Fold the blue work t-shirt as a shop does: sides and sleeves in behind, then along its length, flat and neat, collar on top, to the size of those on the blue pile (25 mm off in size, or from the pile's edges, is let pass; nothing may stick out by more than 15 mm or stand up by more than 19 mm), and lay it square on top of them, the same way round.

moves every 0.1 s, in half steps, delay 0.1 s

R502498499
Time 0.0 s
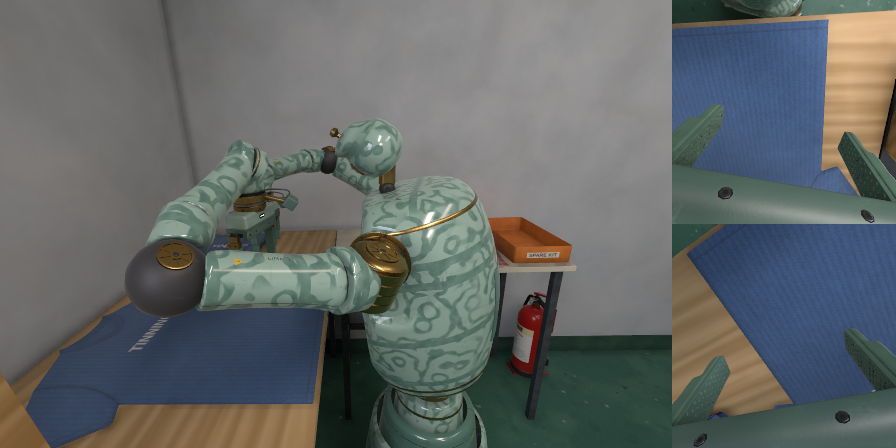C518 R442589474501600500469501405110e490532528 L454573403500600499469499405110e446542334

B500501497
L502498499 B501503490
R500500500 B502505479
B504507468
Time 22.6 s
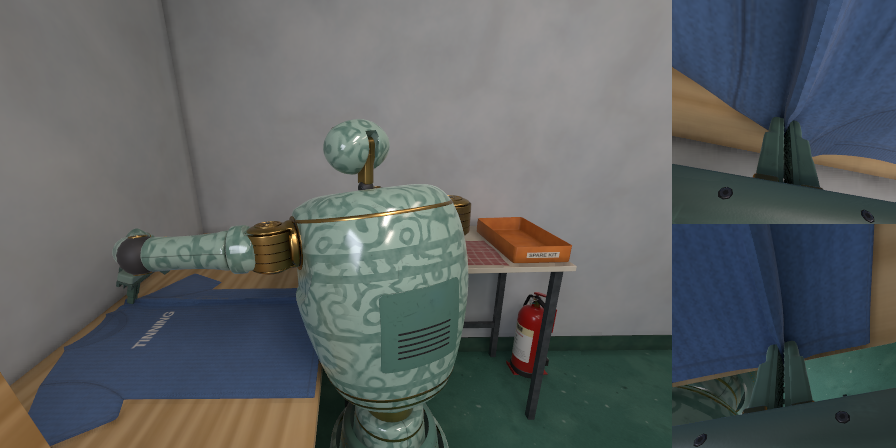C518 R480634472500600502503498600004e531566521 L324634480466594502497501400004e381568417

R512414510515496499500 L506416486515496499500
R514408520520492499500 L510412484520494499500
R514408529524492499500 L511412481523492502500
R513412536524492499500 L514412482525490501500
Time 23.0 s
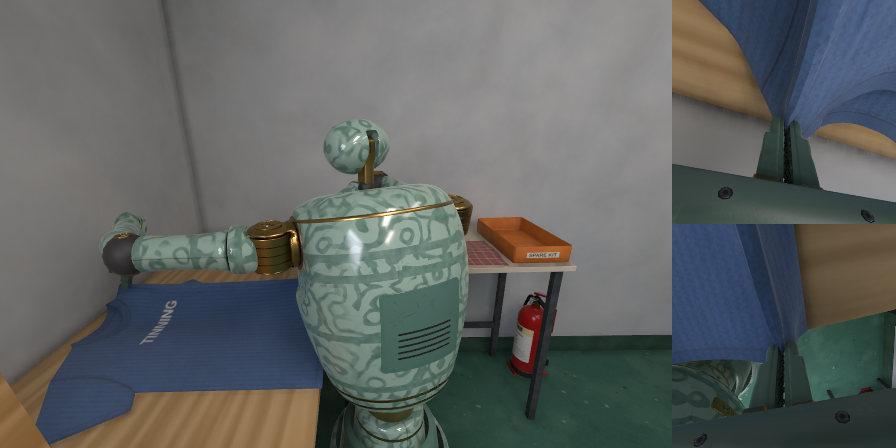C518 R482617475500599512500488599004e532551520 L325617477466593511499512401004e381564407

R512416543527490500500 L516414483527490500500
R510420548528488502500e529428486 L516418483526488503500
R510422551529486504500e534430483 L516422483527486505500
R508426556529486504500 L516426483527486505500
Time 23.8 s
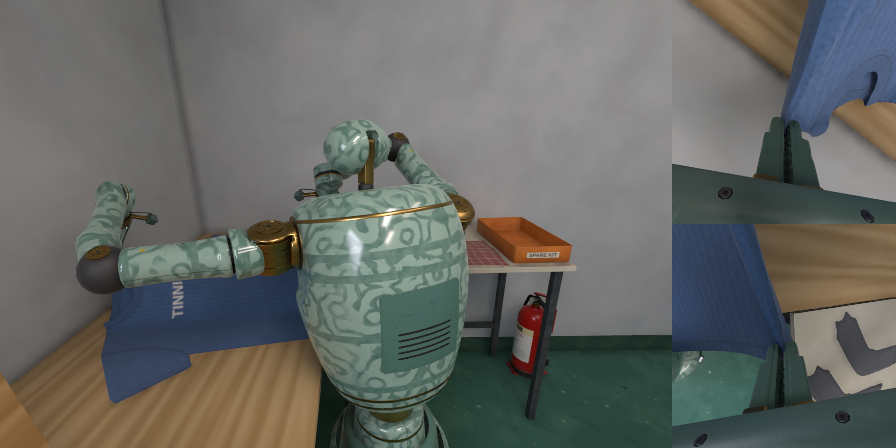C518 R486584496490588547485452587004e547521514 L331585470458582539515548414004e385563385

R505434569529486506500 L521434488527486505500
R502432568528484506500 L522432489526486507500
R502432568526484507500 L524434490524484508500
R501432569525486510500 L524434490525484510500
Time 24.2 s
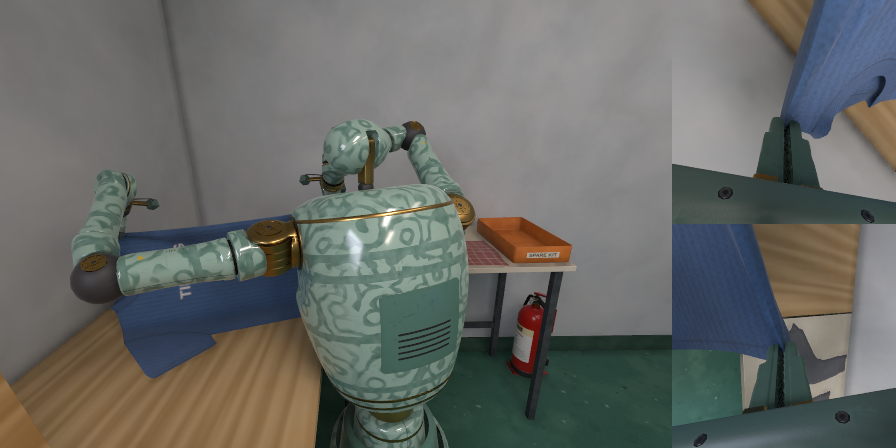C518 R486571511481577561478436574004e559513512 L336571467450572549521564427004e388564379

R499434570525486510500e532496497 L525434492525484510500e503518492
R496434569525484510500e551500504 L525436492525484510500
R496436569525484510500e549506505 L526436494523486511500
R497444562522486509500e543508506 L524446495520488508500
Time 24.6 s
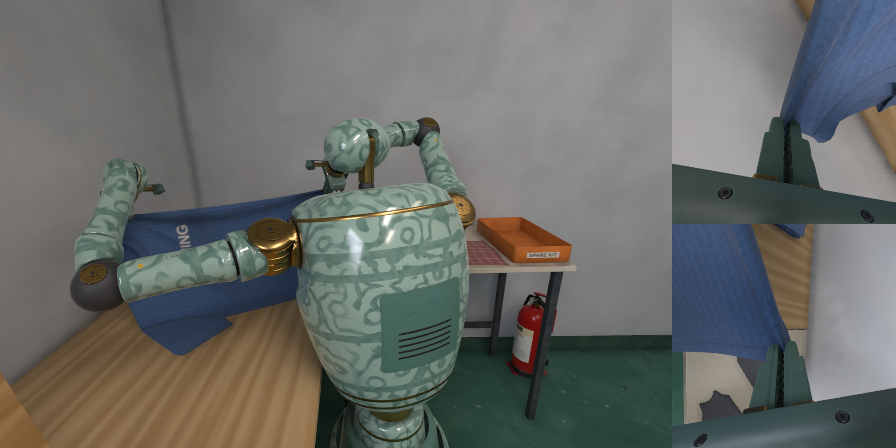C518 R486557526470564571476423559004e569512512 L341557465440559554524578442004e389567377

R494452552520490508500 L521452497517488507500
R495466536514492506500 L513466496512492505500
R498478523509494505500 L510478497509494505500
R500488513
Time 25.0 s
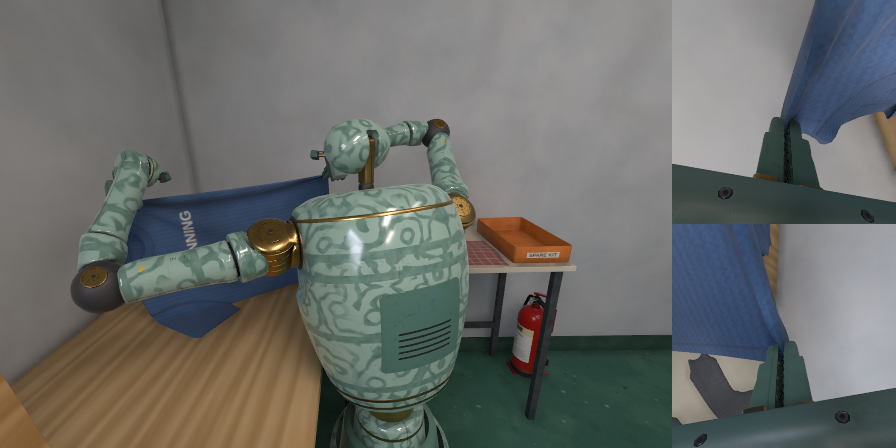C518 R485548537460552576476415546004e576513513 L345548464433549555524585454004e389567377

R500494504503500501500
L499498498
R501500497
hold
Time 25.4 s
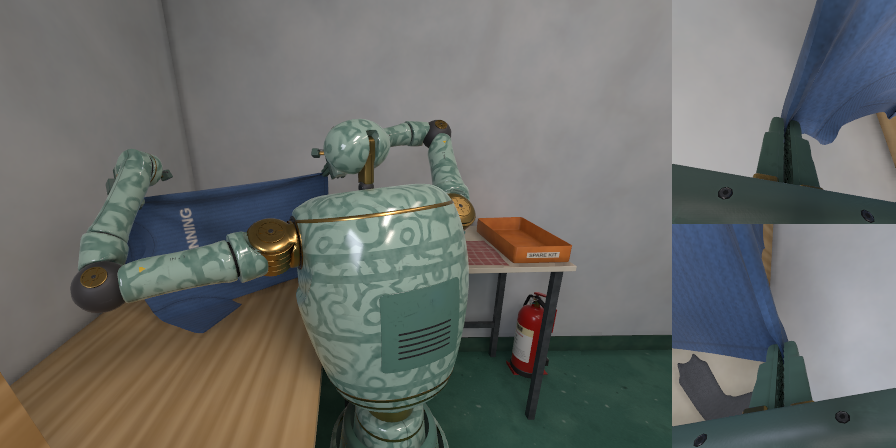C518 R484546539459550576476413544004e577514514 L346546464431547556524587456004e389567377

hold
hold
hold
hold
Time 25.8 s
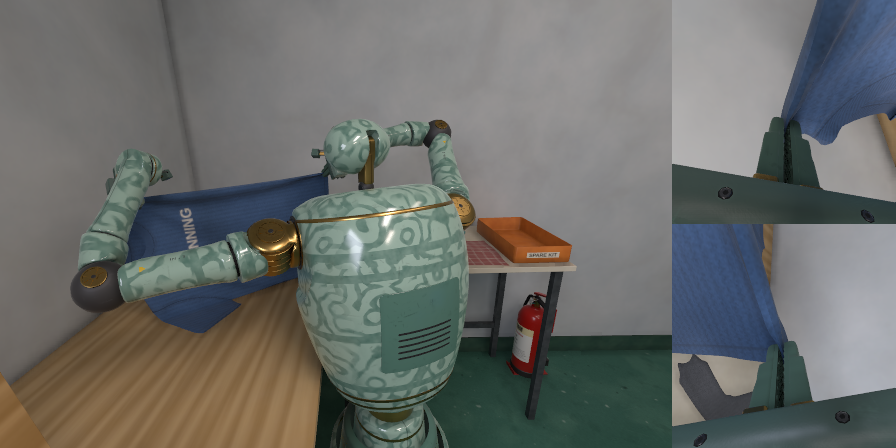C518 R484546538459550576476413544004e577514514 L346546464431547556524587456004e389567377

hold
hold
hold
hold
hold
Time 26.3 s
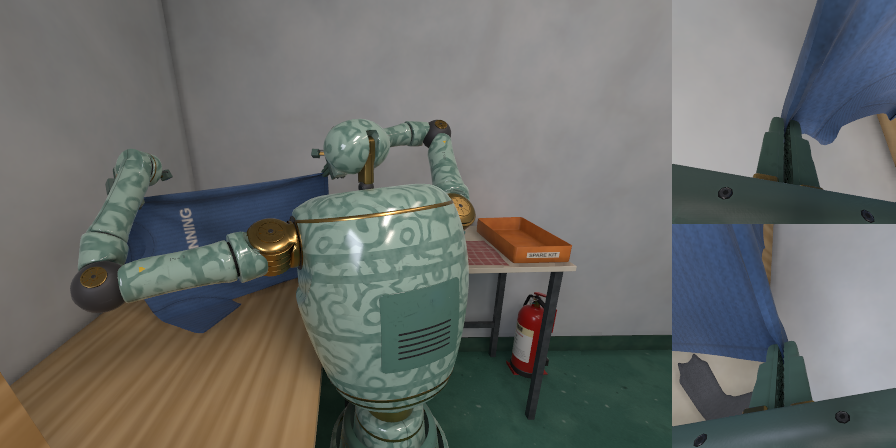C518 R484546538459550576476413544004e577514514 L346546464431547556524587456004e389567377

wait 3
R502498499
R501492497e500498500 L501492497e503484492
R503480496e502484495 L502478495e506466486
R503466496e504470489 L504464494e509450482
R504454494e505462487 L504452494501500502500e507440483
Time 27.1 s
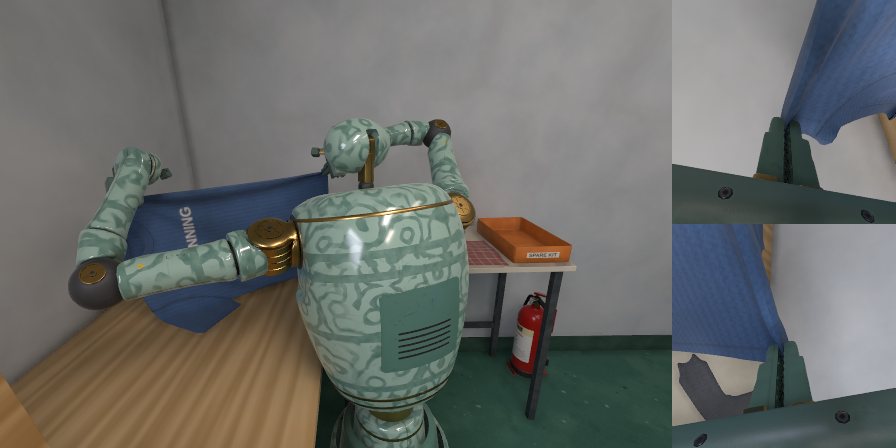C518 R484545538459550576476414544004e577513513 L346545464432547556524586456004e389564375

R503446496e505460487 L503446496501500502500e504438489
R502446499501500502500e505458487 L499446498e503440492
R502450499e504458489 L499448498e502444495
R502452499e503458487 L502450499e502444495
